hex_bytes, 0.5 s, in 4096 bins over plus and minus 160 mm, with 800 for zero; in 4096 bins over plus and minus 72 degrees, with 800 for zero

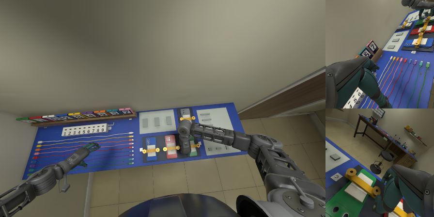R 156 818 23, -1 100 -1, 16 -1 -99, 22, tips 17 21 107, 17 73 107, 6 43 74, -10 40 66. L -423 708 -27, 0 100 0, -44 0 -90, 96, tips 15 12 123, 21 -106 124, 4 -106 125, -13 -107 122. Base. Head -9 69. Camera 864, 0 93 36, 100 0 0

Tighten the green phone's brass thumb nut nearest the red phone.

83380F8EE8007FF7AEC5D800800800800800800800800800800800800800800800800800800000800800800800800800800800800800800800800800800800800
